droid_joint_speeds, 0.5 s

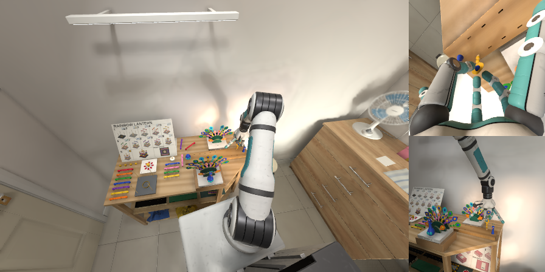R joints 31 51 89 1 37 -21, 573 -309 114, 4 -1 -100, 98 -19 4, 22, tips 0 -19 146, 113 -37 129, 11 16 147, -11 16 147, -112 -36 130. Torso joints 773. Base. Camera 18 160 938, 63 -22 -74, -32 -95 0

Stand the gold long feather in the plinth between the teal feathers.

[-0.01, 0.10, -0.04, 0.00, -0.07, 0.01, 0.86, 0.000, 0.000, 0.000, 0.000, 0.000, 0.000, 0.000, 0.000, 0.000, 0.000, 0.000, 0.000, 0.000, 0.000, 0.000, 0.000, 0.000, 0.000, 0.000]
